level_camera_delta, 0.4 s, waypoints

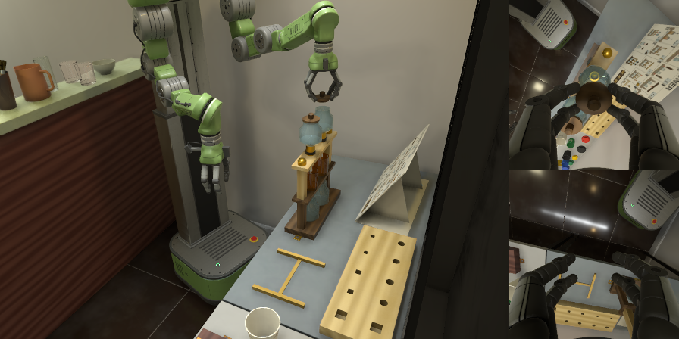R -159 642 1007, 0 100 0, 22 0 98, 53, tips 18 -35 146, 18 35 146, -18 35 146, -18 -35 146. L 204 452 1232, 1 100 -1, 100 -1 3, 39, tips 19 27 146, 18 -28 146, -18 -28 146, -18 28 146. Base. Camera 878, -3 51 86, 100 6 0

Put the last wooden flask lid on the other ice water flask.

R502502498500500500501t500500500i500500500m500500500r500500500 L506512495500500501485t499489497i501515496m501516496r501483495 B499500500
